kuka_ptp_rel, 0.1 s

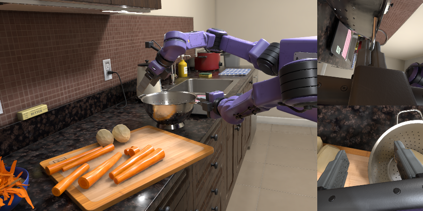R joints 140 71 49 116 26 115 48, 510 -437 198, 36 -55 -75, -76 -64 10, 76. L joints 93 -16 65 89 140 -32 -113, 311 -370 122, 5 -100 -5, 4 -5 100, 6. Torso joints 771. Camera 812 563 402, -31 -91 -27, -94 34 -6

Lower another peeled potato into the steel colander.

R: PTP_REL {A1 -3.19, A2 -4.57, A3 1.26, A4 -4.07, A5 1.29, A6 0.23, A7 4.54}
L: GRIP(5.0)
